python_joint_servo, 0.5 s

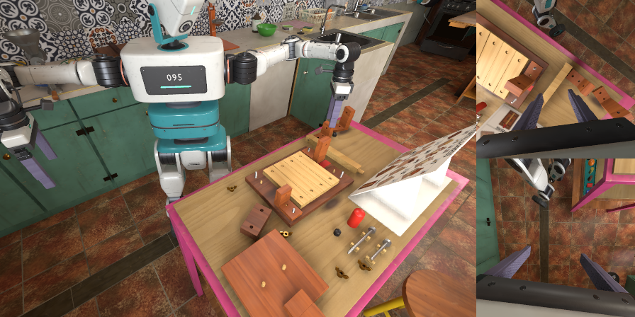R joints 105 85 -90 121 -81 102 -77, 341 -390 175, 0 0 -100, 92 40 0, 128. L joints 91 136 -77 116 95 -98 54, 130 597 167, 7 4 -100, -96 28 -6, 64. Torso joints 382. Base. Camera 882 137 678, -73 8 -68, 9 100 1
right.servo_j([1.834, 1.488, -1.577, 2.112, -1.419, 1.780, -1.341])
right.gripper.move(0.128)
left.servo_j([1.584, 2.369, -1.341, 2.024, 1.654, -1.705, 0.949])
left.gripper.move(0.064)
torso.move(0.382)
base.move(0.000, 0.000, 0.000)

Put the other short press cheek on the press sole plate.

right.servo_j([1.835, 1.487, -1.576, 2.112, -1.419, 1.781, -1.340])
left.servo_j([1.580, 2.471, -1.468, 1.811, 1.591, -1.671, 1.292])
